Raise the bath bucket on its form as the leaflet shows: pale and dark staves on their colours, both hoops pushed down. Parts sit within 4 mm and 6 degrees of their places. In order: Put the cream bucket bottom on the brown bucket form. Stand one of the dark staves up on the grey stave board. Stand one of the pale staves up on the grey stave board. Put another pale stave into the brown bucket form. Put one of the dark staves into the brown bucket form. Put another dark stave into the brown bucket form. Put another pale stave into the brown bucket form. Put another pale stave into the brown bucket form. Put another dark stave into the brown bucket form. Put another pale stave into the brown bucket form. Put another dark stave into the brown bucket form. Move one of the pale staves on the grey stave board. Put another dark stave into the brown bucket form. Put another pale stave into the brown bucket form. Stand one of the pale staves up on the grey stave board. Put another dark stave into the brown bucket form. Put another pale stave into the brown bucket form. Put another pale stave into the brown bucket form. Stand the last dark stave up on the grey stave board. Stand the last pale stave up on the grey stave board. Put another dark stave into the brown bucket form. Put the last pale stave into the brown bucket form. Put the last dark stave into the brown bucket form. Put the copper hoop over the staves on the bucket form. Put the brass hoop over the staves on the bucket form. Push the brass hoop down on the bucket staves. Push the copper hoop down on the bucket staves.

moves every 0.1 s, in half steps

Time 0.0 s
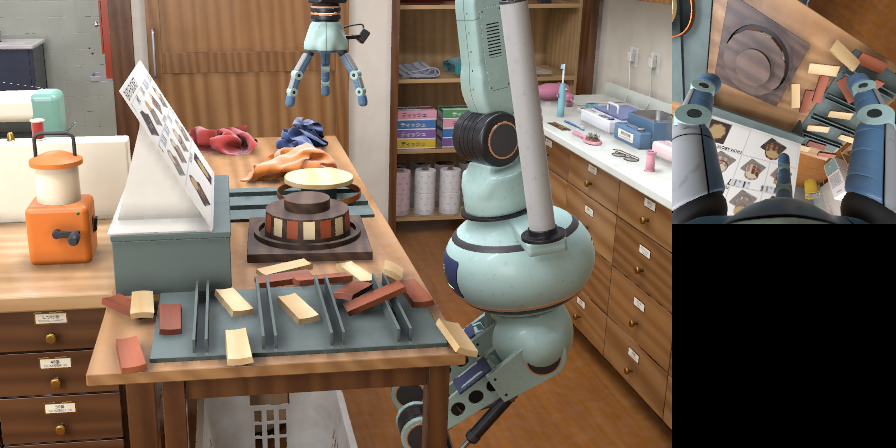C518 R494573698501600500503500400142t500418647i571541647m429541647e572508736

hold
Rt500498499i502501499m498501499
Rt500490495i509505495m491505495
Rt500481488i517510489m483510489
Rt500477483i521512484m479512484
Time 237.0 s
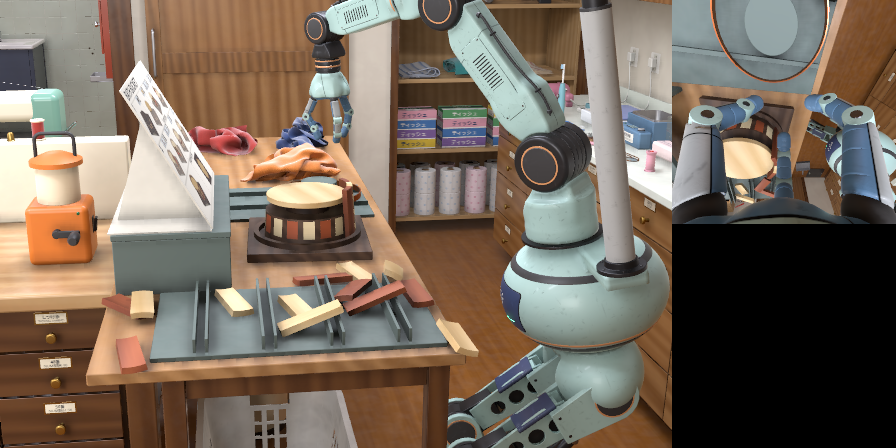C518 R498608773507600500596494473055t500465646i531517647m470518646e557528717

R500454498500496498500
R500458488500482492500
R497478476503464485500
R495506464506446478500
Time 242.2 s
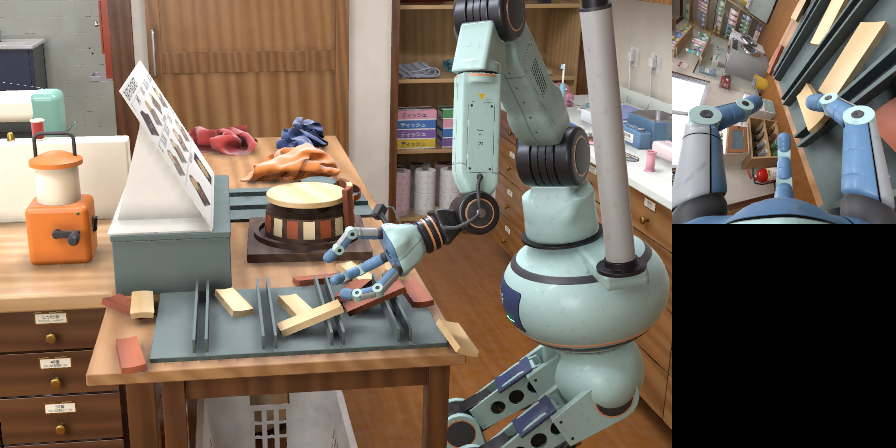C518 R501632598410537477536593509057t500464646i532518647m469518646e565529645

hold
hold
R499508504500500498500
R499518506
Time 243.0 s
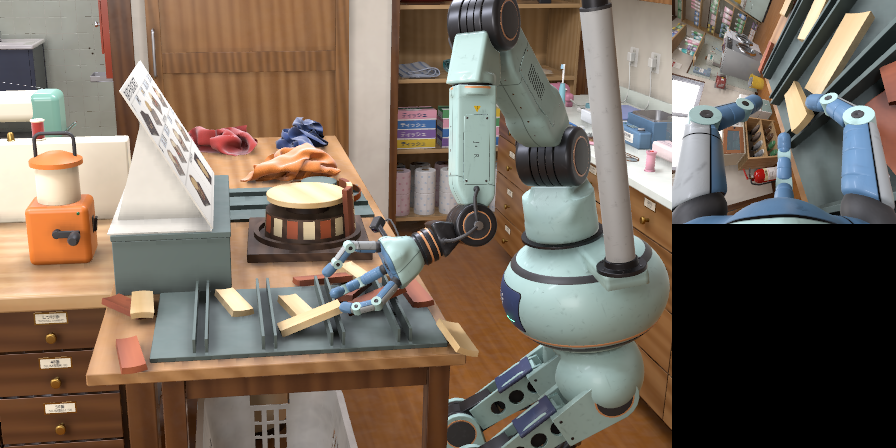C518 R500639599411539478538592509057t500464646i532518647m469518646e563532642

hold
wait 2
R500502500
R500506500
R500508500
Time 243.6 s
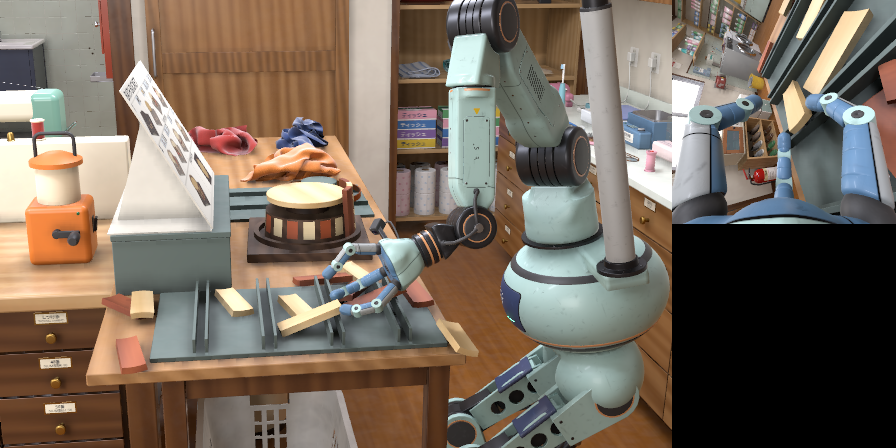C518 R501640599410539478538592509057t500464646i532518647m469518646e562533641

R500510500
R500510500
R500508500
R500506500
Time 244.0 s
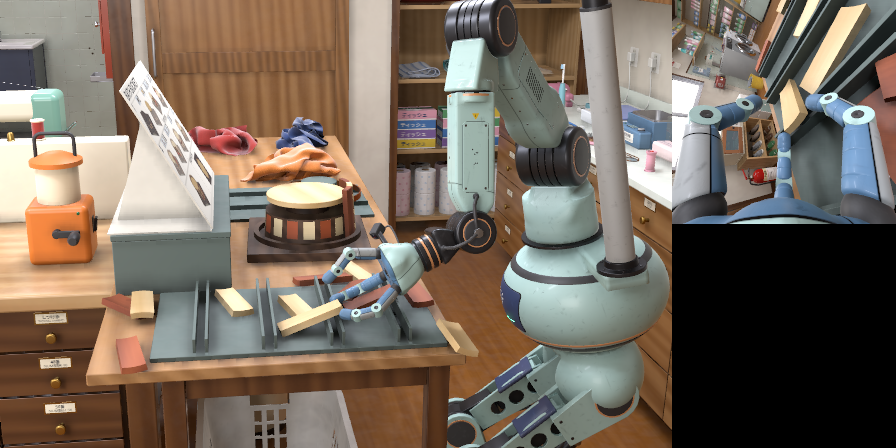C518 R500641599410539478538592509057t500464646i532518647m469518646e561534640

R500506500
R500506500
R500506500
R500506500
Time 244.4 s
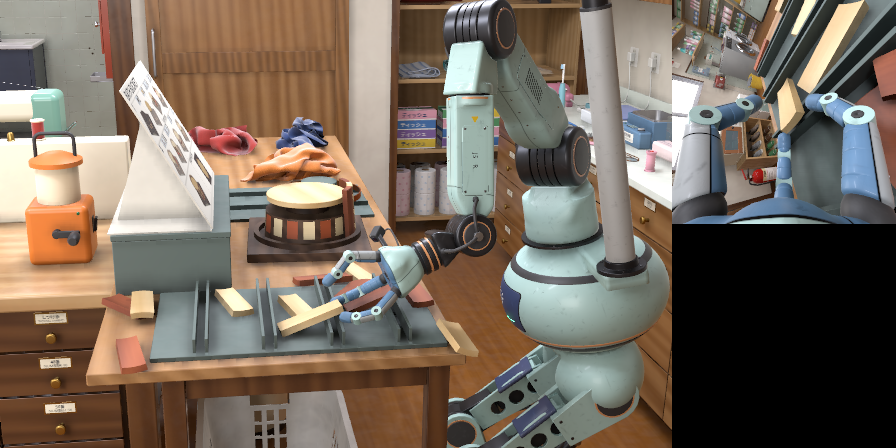C518 R500643599410539478538592509056t500464646i532517647m469518646e561535639

R500506500
R500500500
Ri499503500
hold
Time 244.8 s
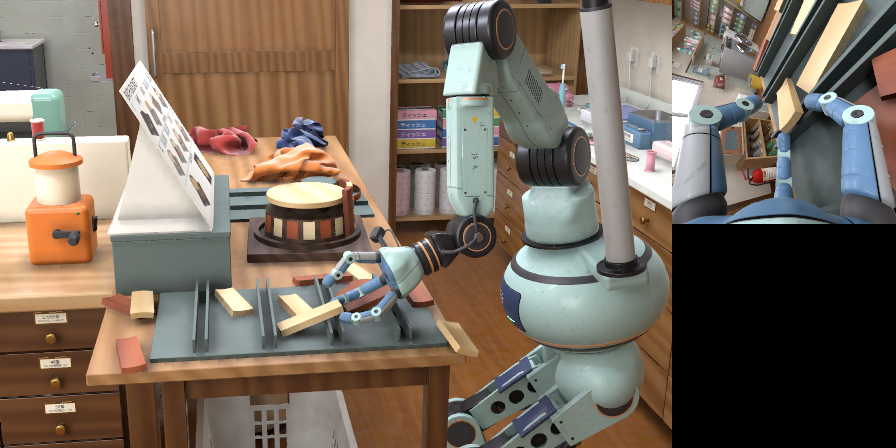C518 R500643599410539478538592509056t500464646i531517646m469518646e561535639

hold
Ri500503500
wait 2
R500498500
R500496500t500505500i495499500m504497500
Rt500511500i490495500m510494500
R502500500t500511500i490494500
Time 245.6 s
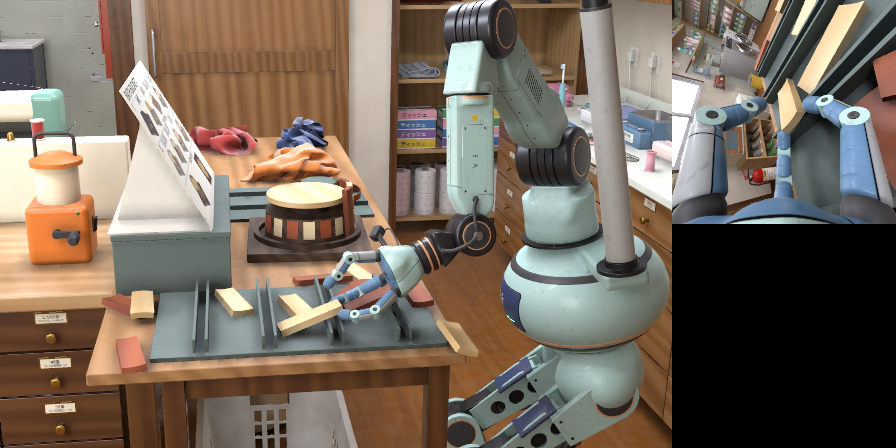C518 R501642599410539478538592509043t500471646i526515647m474515646e561535639

Rt500502500i499499500m501499500
Rt500501499i496498498m504498498
Rt500503498i492496496m508496496
Rt500507497i488494495m512494495
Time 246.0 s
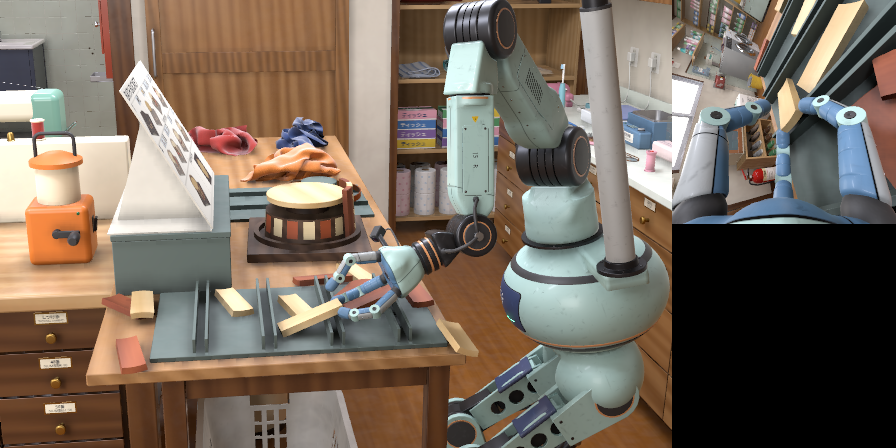C518 R501643599410539478538592509037t500476645i525512646m476512645e561535639

Rm511495496
hold
Rm510498497
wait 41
R500502500
R500504500
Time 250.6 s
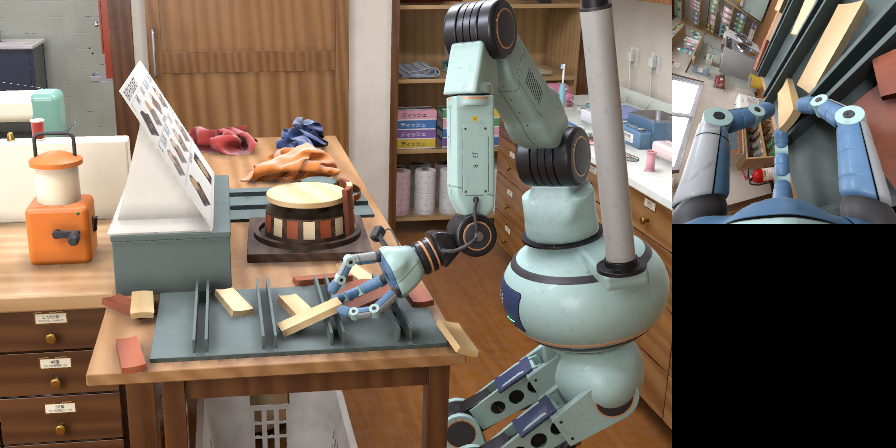C518 R501643599411539478538592509032t500480643i524511645m476510645e561535639

R500504500
hold
hold
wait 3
R492488500504500487500
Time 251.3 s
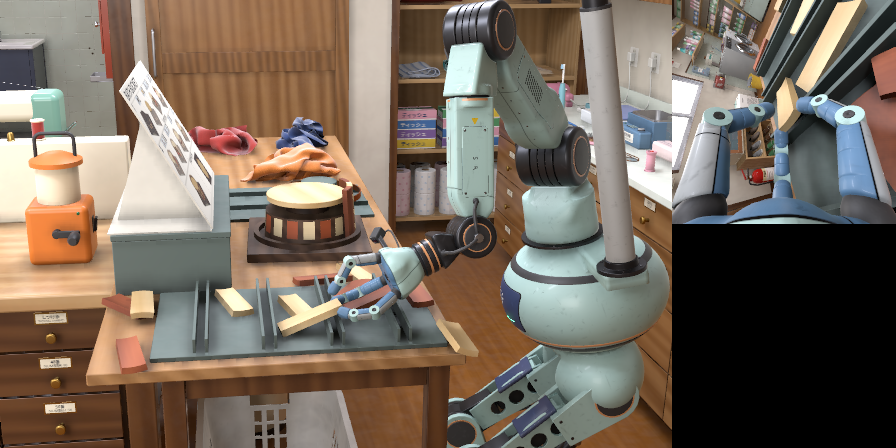C518 R501643599410539478538592509032t500480643i524510645m476510645e561536639

R485474497507500474500
R479464498509500464500
R475460497512500457500
R473462495512500457500
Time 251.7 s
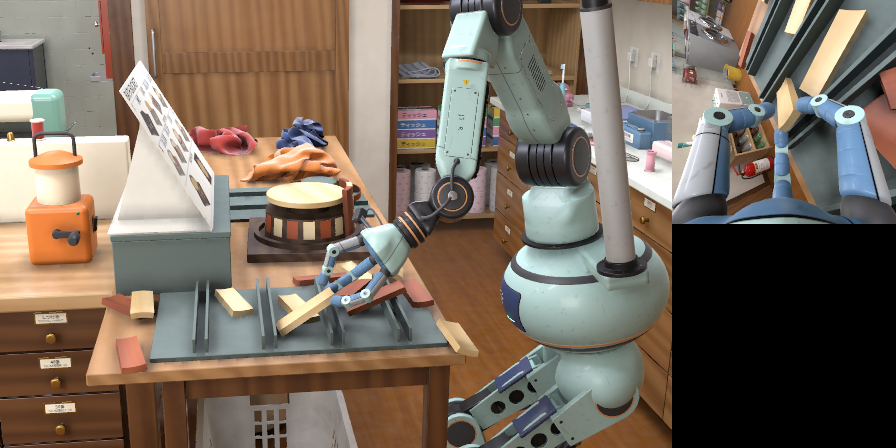C518 R497637599423561482559579515032t500480643i524510645m476510645e565525651

R474468493510500459500
R474472491510498459500
R474474493509498464500
R474480493508500466500
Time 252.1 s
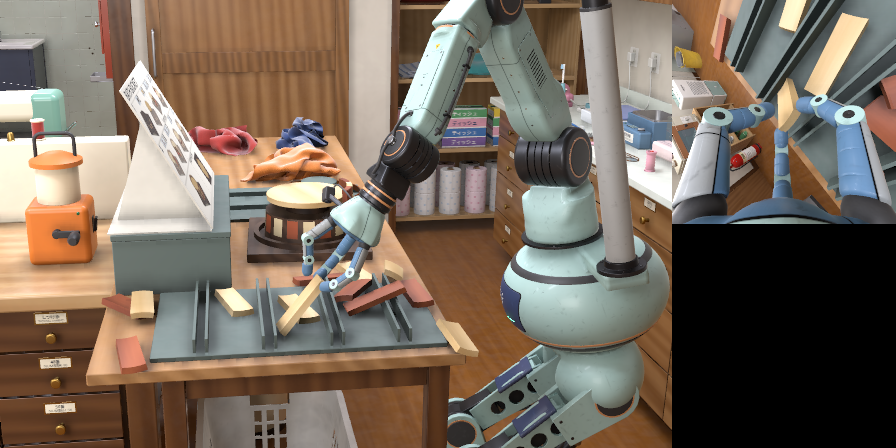C518 R491631597443581487579558520032t500480643i524510645m476510645e566522657

R478484494508500470500
R484490493507498474500
R491494496503498483500
hold
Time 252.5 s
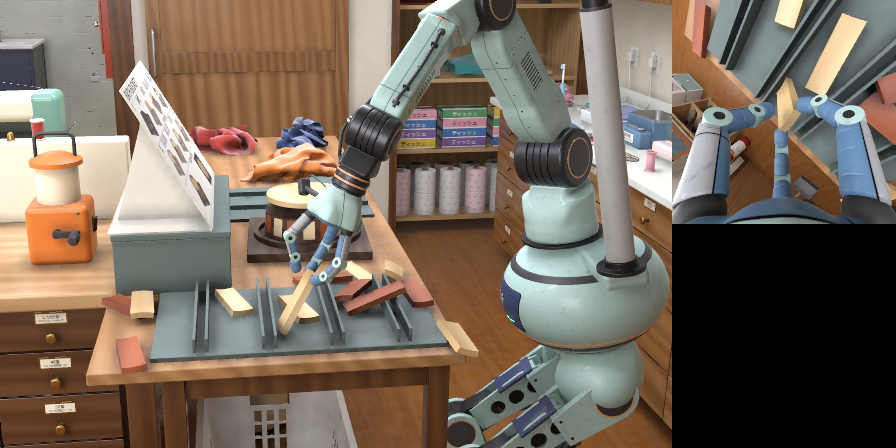C518 R488629596459591490588542522032t500480643i524510645m476510645e563525657

hold
hold
hold
hold
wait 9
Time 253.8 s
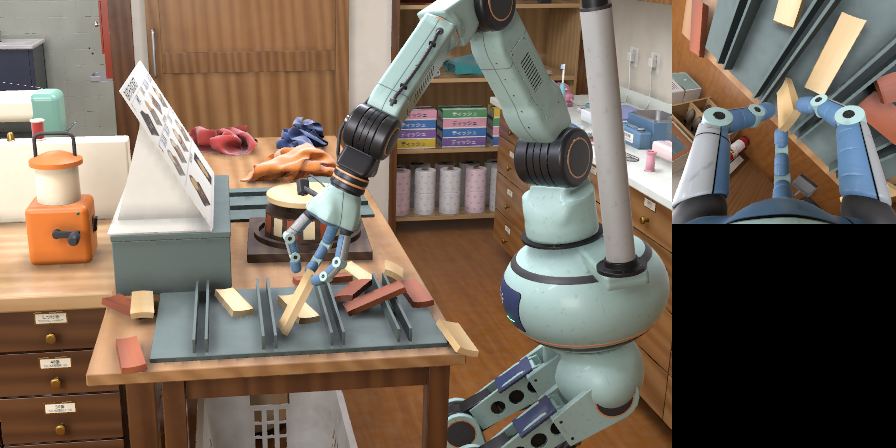C518 R488629596459591490588542522032t500480643i524510645m476510645e562525657

R500486500
R501472504
R503466518502504498500
R505466536501510494500
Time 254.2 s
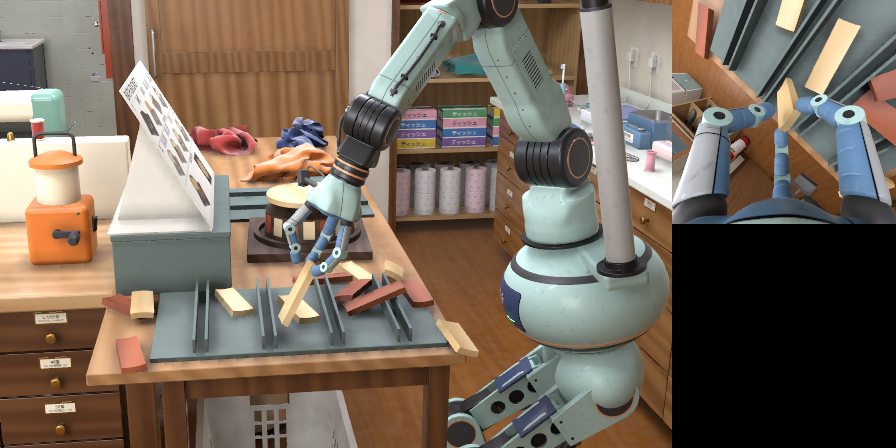C518 R488624597460591491589541521032t500480643i524510645m476510645e564523659

R509474568502518489500
R514488595504526487500
R515494607504528487500i490498497
R515496609501528485500
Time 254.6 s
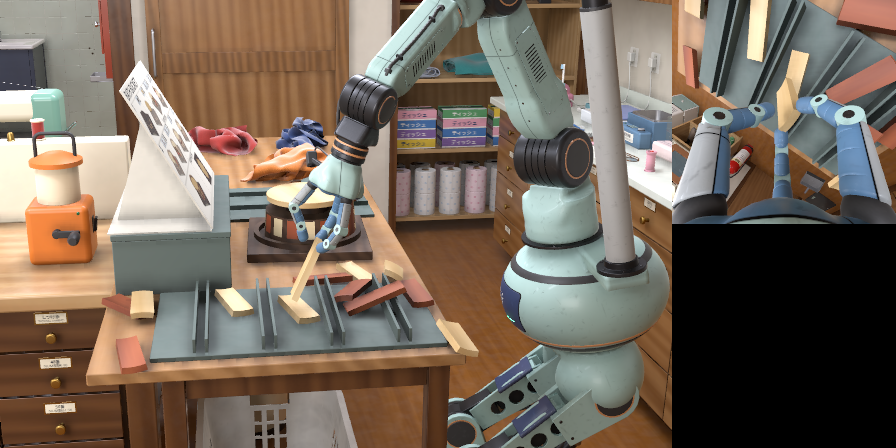C518 R491621616466594498594534506032t500480643i524510645m476510645e568518667

R516496611501530484500
R516496611501530484500
R516496611499530486500
R516496611499528486500
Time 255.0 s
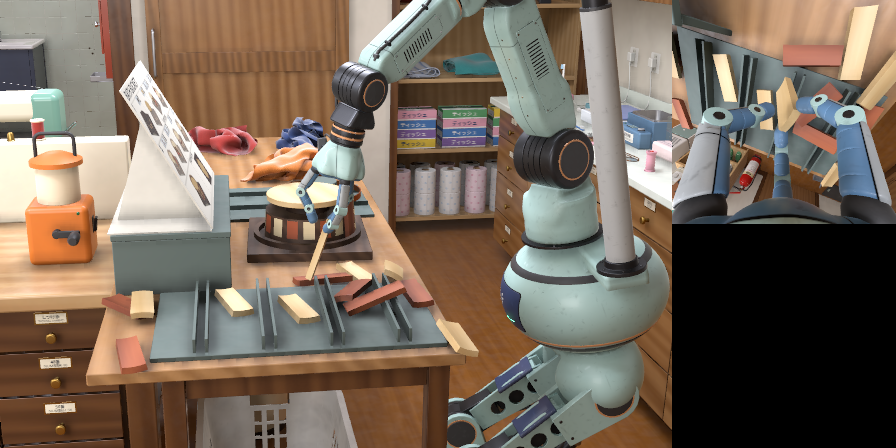C518 R495620640477597503596523485032t500480643i524510645m476510645e574514676

R516494615499530484500
R516494611499530484500
R516496611497528486500
R516496611497528486500
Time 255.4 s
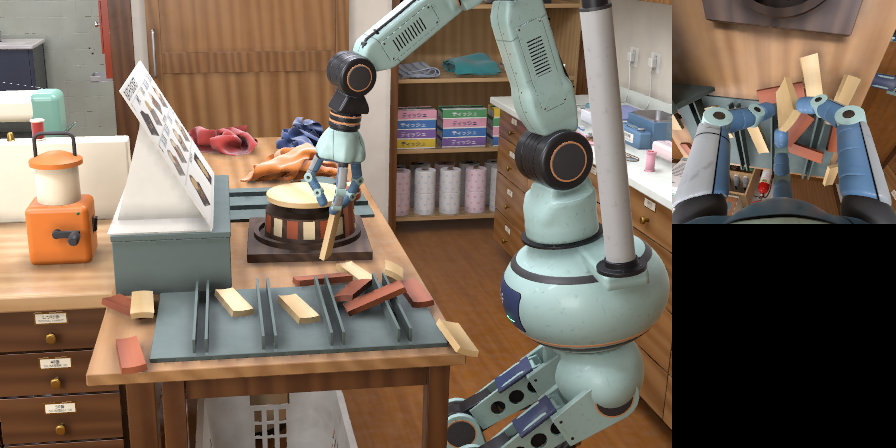C518 R499619664489599504593512464032t500480643i524510645m476510645e578512683

R516496611497530484500
R516496613495530485500
R516496611495528487500
R514498605496526489500
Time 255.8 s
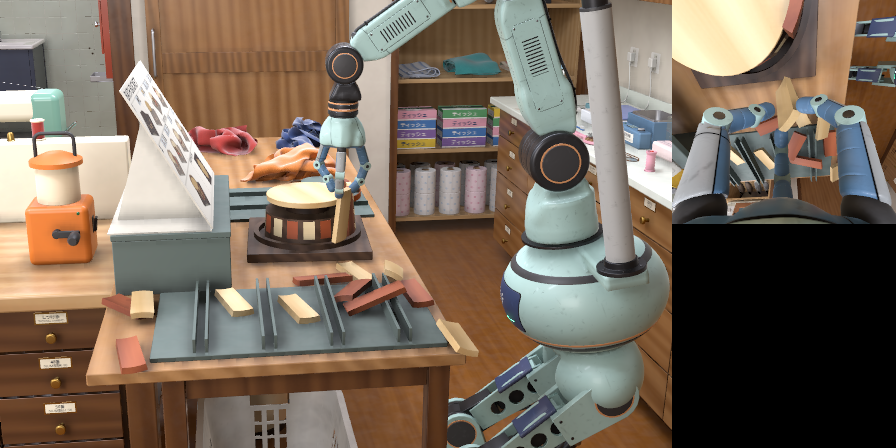C518 R503618688500600501583501444032t500480643i524510645m476510645e579512686

R509502578497520493500
R503506548499512494500
R500508520
R497508507
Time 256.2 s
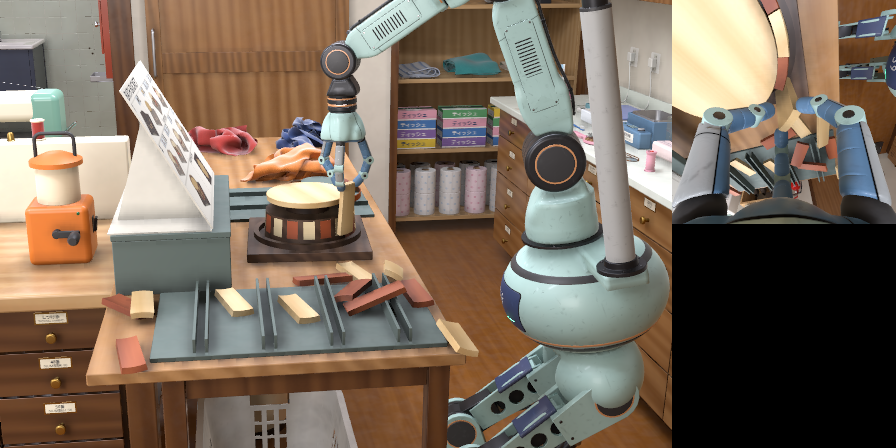C518 R504619699504600498577496437032t500480643i524510645m476510645e576513688

hold
hold
hold
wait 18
R498500502
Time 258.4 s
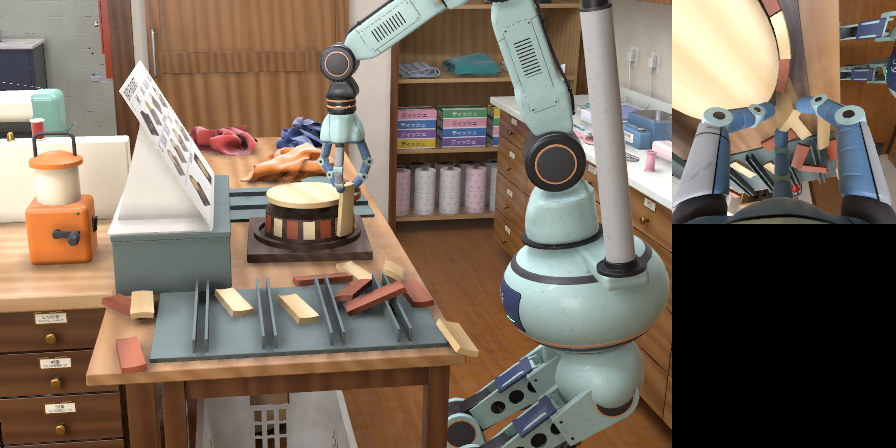C518 R504619700504600499577496437032t500480643i524510645m476510645e576513688

R497502505498500498500
R495504505
R493504505
R491502506500500498500
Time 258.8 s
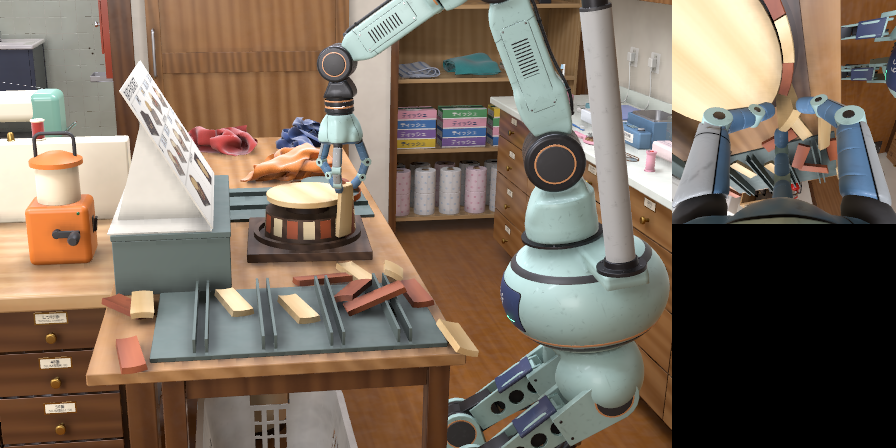C518 R503620701505600498577495437032t500480643i524510645m476510645e574513689

R493504507
R495506505
R496506503
R498508500
